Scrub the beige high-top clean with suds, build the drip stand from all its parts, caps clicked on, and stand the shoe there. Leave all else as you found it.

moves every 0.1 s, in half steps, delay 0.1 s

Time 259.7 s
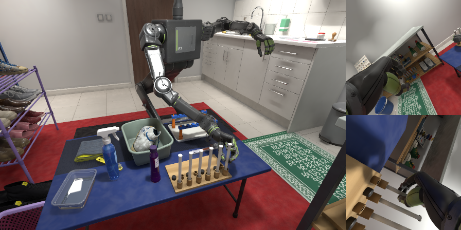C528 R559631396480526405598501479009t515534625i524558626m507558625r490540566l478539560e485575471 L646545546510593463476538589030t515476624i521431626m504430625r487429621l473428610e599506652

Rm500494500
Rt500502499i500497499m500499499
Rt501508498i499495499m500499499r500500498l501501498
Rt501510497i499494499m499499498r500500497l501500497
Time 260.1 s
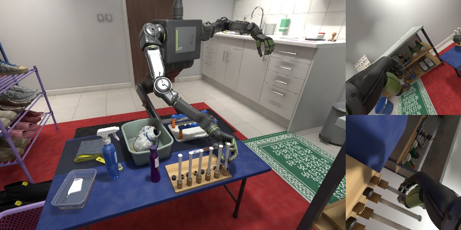C528 R559631396480526406598501479008t515532625i524556626m507555626r490540566l478539560e485575471 L646545546510593463476538589030t515476624i521431626m504430625r487429621l473428610e599506652

Rm499497499r500500497l501500497
Rr500500497l500500497
Ri499494498r500500497
Rm500497498r500500497l500500498
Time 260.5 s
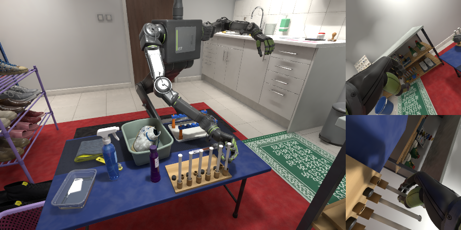C528 R559631396480526406598500479007t515533624i524556626m506555626r490540562l479539556e485575471 L646545546510593463476538589030t515476624i521431626m504430625r487429621l473428610e599506652

Rr500500497l501501498
hold
R498494502
R498484502r500501498l500501499
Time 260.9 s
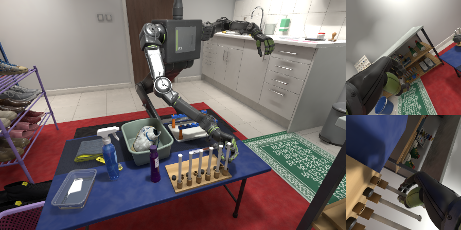C528 R559631396480526406598500479007t515533624i524556626m506555625r490540559l479540554e485575471 L646545546510593463476538589030t515476624i521431626m504430625r487429621l473428610e599506652

R498474502
R500466502
R500460502t500507498m500498499r499501499l500500499
R500458502
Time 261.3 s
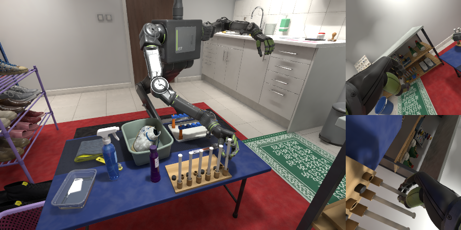C528 R559625397480526406598500479007t515533624i524556626m506555625r490541558l479541553e482575470 L646545546510593463476538589030t515476624i521431626m504430625r487429621l473428610e599506652

R496456506502500502500
R493454514506500502500
R482454537516498503500e451484476
R469458566530498507500e435478473
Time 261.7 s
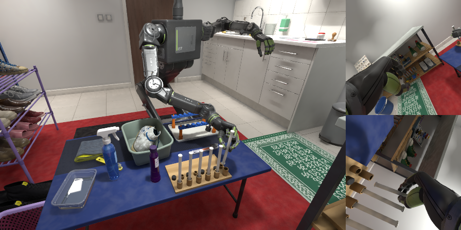C528 R557615399480529407598502479007t514533624i524555626m506555625r490542557l478541552e475573466 L646545546510593463476538589030t515476624i521431626m504430625r487429621l473428610e599506652

R458468586543496510500e431476475
R453480596549494510500e437476481
R451490599551496512500e445476485
R451496599551496512500e453476486
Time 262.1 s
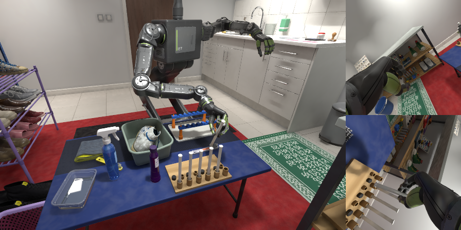C528 R547610420480559422598516487007t514533624i524555626m506555625r490542557l478541552e458567461 L646545546510593463476538589030t515476624i521431626m504430625r487429621l473428610e599507652

R451496599551496512500e457476488
R451496599551496512500e461476490
R451498599553496511500
R451500597553496511500
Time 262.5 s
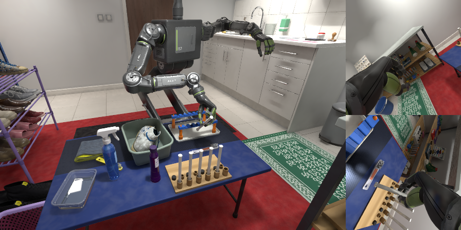C528 R537610439478580444597526498007t514533624i524555626m506555625r490542557l478541552e451564460 L646545546510593463476538589030t515476624i521431626m504430625r487429621l473428610e599507652

R451500597553496511500
R451500597551498512500t502507499i498494498r500501500
R453504596551498512500
R453510594551496512500
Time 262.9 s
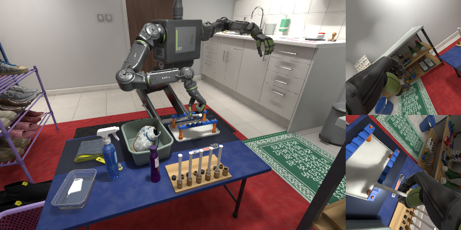C528 R525610464471594480594532514007t514533625i524555626m506555625r490542557l478541552e442560460 L646545546510593463476538589030t515476624i521431626m504430625r487429621l473428610e599507652

R456526586547496512500
R464548572541498510500
R471558560532500506500
R478550547524498505500
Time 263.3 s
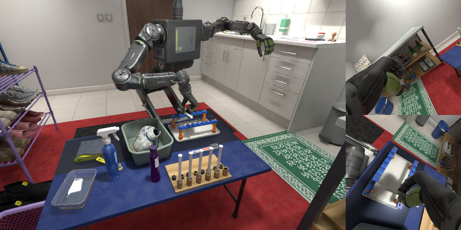C528 R516618481465593508591532526007t514533625i524555626m506555625r490543557l478541552e437562464 L646545546510593463476538589030t515476624i521431626m504430625r487429621l473428610e599507652

R486540531516498503500t503508498
R493536516508500502500
R496528506
hold
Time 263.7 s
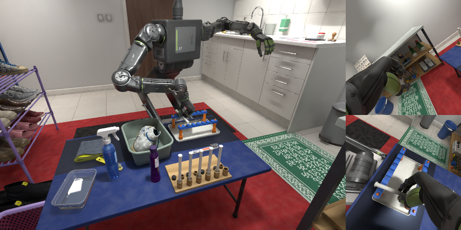C528 R514626485463592515590531530007t515533625i524555626m506555625r490543557l478541552e436564466 L646545546510593463476538589030t515476624i521431626m504430625r487429621l473428610e599507652

R500504502500500500500
hold
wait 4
R502502500
hold
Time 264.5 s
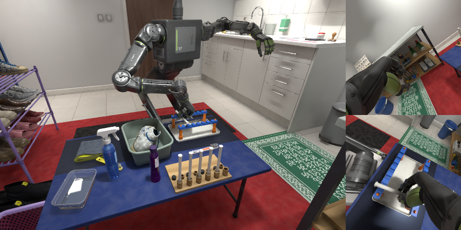C528 R514626485463592515590531530007t515533625i524555626m506555625r490543557l478541552e436564466 L646545546510593463476538589030t515476624i521431626m504430625r487429621l473428610e599507652

hold
hold
R500502502500502500500
R500508504502504502500
R500512504504506502500
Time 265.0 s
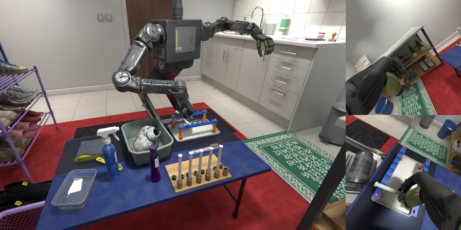C528 R514627485463592516590532529007t515533625i524555626m506555625r490543557l478541552e436565466 L646545546510593463476538589030t515476624i521431626m504430625r487429621l473428610e599507652

R502512504504508502500
R502512502502508500500
R500514504m500498500
R498514502
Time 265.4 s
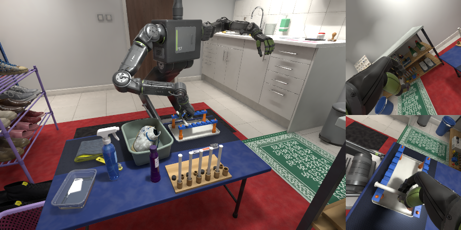C528 R514629486464591520592531525007t515533625i524555626m506555625r490543557l478541552e436565467 L646545546510593463476538589030t515476624i521431626m504430625r487429621l473428610e599507652

R500512502
R502512502
R502512502
R500512502
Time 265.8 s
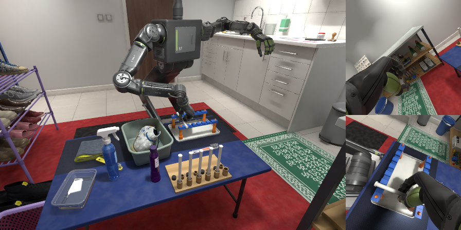C528 R514631486464591520592531525007t515533625i524555626m506555626r490543557l478541552e436566468 L646545546510593463476538589030t515476624i521431626m504430625r487429621l473428610e599507652

hold
hold
Rt501507498i499495498m500499499
Rt501503499i500498499
Rt500499500i500501500m500501500
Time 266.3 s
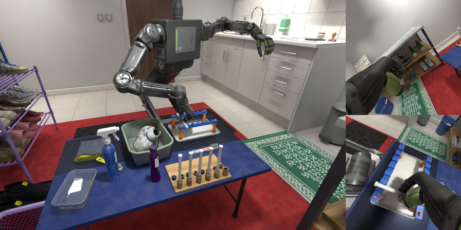C528 R514632485464591520592531525007t515533625i524555626m506555626r490543557l478541552e437566468 L646545546510593463476538589030t515476624i521431626m504430625r487429621l473428610e599507652

Rt500497500i500503500m500503500
Rt500496500i500505500m500505500
Rt500494500i500509500m500509500r500499502l500499502
R500502502t500499500r500498504
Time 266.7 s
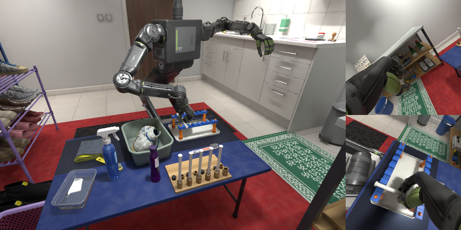C528 R514633486464591520592531525014t515529625i524559626m506559625r490543557l478541552e437567468 L646545546510593463476538589030t515476624i521431626m504430625r487429621l473428610e599507652

Ri500504500r500500504l500499505
Rm500501500r500500504
R502496502r500501503
R504488502r500500502l501500502
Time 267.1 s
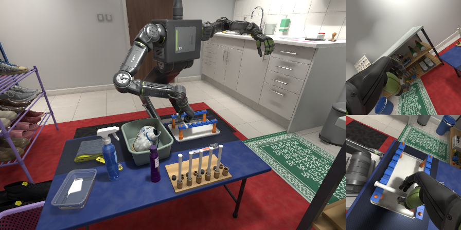C528 R514633486464591520592531525021t515529625i524565626m506565626r490542562l478540557e437567468 L646545546510593463476538589030t515476624i521431626m504430625r487429621l473428610e599507652

R504480500r500500502
R504474498
R511470483492502498500r500499501l500500501
R520468465480502497500r500499501
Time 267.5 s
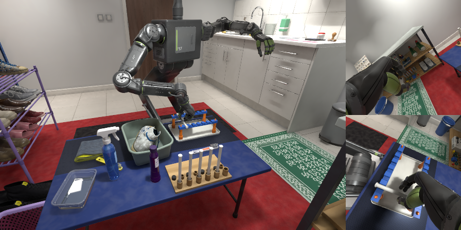C528 R515629485464591520592531525021t515529625i524565626m506565626r490542565l479539558e437565467 L646545546510593463476538589030t515476624i521431626m504430625r487429621l473428610e599507652

R531470442464502494500
R538472424452502492500
R540482414445504491500
R540494412443504491500
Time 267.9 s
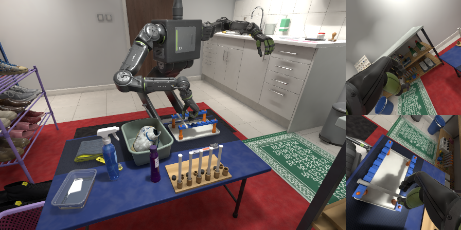C528 R521622472468595497593532516021t515529625i524565626m506565626r490541566l478539559e440564464 L646545546510593463476538589030t515476624i521431626m504430625r487429621l473428610e599507652

R542500410443504491500
R542504410443504491500
R542506410443502489500
R542506410443502489500
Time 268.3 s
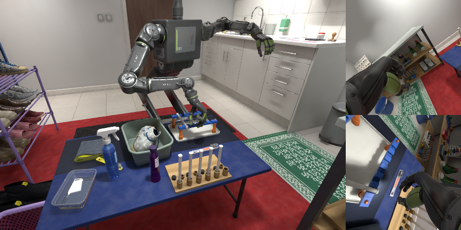C528 R530621451474588460596529499021t515529625i524565626m506565626r490541566l478539559e445566464 L646545546510593463476538589030t515476624i521431626m504430625r487429621l473428610e599507652

R542506410443502491500
R541508408443504491500e536520508
R541514408441504489500e543522512
R541520408441502489500
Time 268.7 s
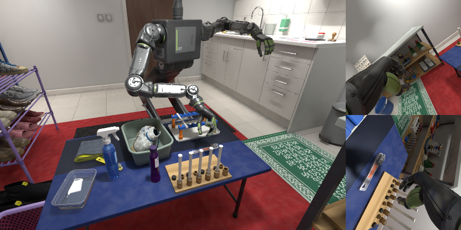C528 R541621426478562425598516485020t515529625i524565626m506565626r490541566l478539559e455572466 L646545546510593463476538589030t515476624i521431626m504430625r487429621l473428610e599506652

R538530416447502491500
R532538424454502492500
R529542434460502494500
R518528463476500497500
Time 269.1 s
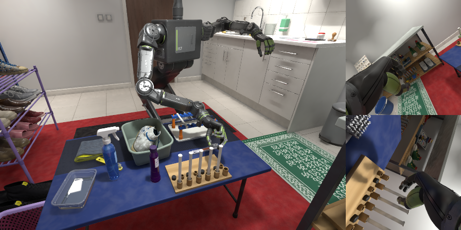C528 R549626407479532408598503479020t515529625i524565626m506565626r490541566l478539559e469578472 L646545546510593463476538589030t515476624i521431626m504430625r487429621l473428610e599506652

R505514490
hold
hold
hold
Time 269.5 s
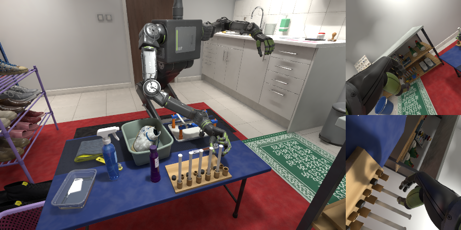C528 R551628404479526406598501479020t515529625i524565626m506565626r490541566l478539559e472579472 L646545546510593463476538589030t515476624i521431626m504430625r487429621l473428610e599506652

hold
R495506484t500499500i500501500m500501500
R492510468
R492510466
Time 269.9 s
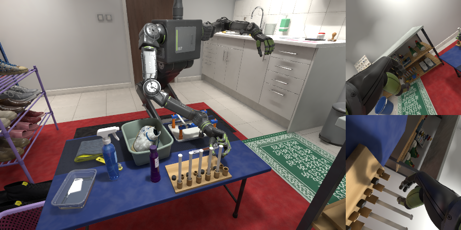C528 R550629401479526406598501479021t515528625i524565626m506565626r490541566l478539559e472578472 L646545546510593463476538589030t515476624i521431626m504430625r487429621l473428610e599506652

R495510472
R495506478
R495504484
R495504488
